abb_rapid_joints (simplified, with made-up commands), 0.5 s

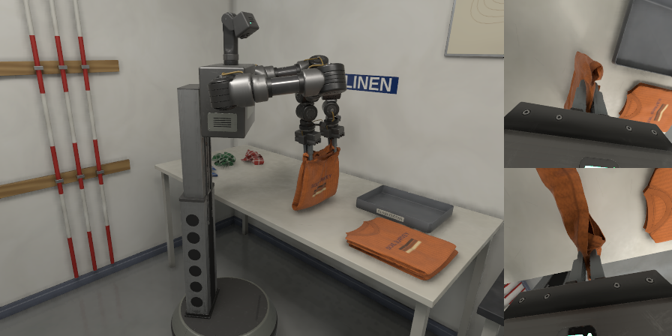R joints 99 -3 -106 115 -70 -6 -22, 394 24 282, 10 9 -99, 75 -66 2, 9. L joints 102 19 -116 108 -71 -4 45, 517 179 279, 14 10 -98, 75 -66 4, 8. Torso joints 904. Base. Camera 316 -1484 736, -11 94 -32, 99 12 1
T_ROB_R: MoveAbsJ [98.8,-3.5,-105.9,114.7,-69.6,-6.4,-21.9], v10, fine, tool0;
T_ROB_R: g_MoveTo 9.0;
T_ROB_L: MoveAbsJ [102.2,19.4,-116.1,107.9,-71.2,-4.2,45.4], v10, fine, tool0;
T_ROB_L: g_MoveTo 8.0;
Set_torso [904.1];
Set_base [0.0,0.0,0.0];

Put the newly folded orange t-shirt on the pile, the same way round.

T_ROB_R: MoveAbsJ [110.5,-4.8,-104.2,117.6,-68.7,2.0,-16.6], v150, fine, tool0;
T_ROB_R: g_MoveTo 5.9;
T_ROB_L: MoveAbsJ [111.6,20.5,-116.6,111.9,-69.6,1.7,47.4], v150, fine, tool0;
T_ROB_L: g_MoveTo 4.7;
Set_torso [902.8];
Set_base [0.2,0.0,0.0];
